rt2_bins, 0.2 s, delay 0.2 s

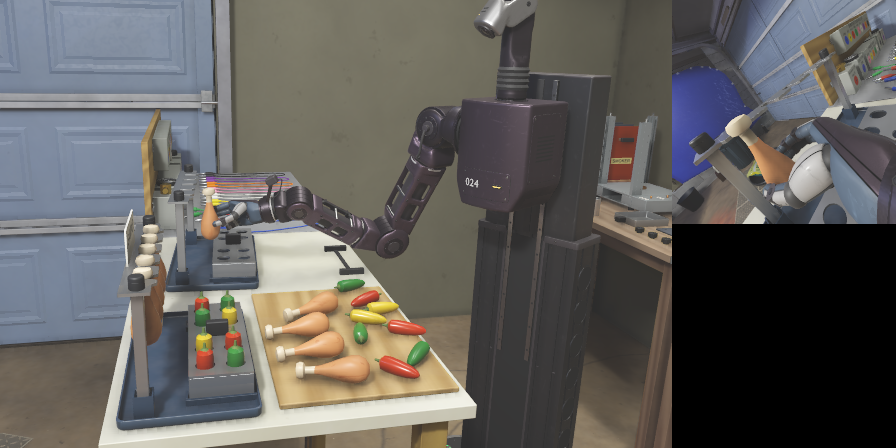R 491 -474 144, 95 -11 -29, -11 -99 0, 35, tips 12 15 104, 20 61 105, 5 64 105, -9 36 47, -18 35 43. Base. Camera 1250 766 535, -65 -71 -27, -74 67 2

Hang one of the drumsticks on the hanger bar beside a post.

0 128 127 128 128 128 128 191 128 128 128 128 128 128 128 128 128 128 128 128 128 128 128 128 128 128
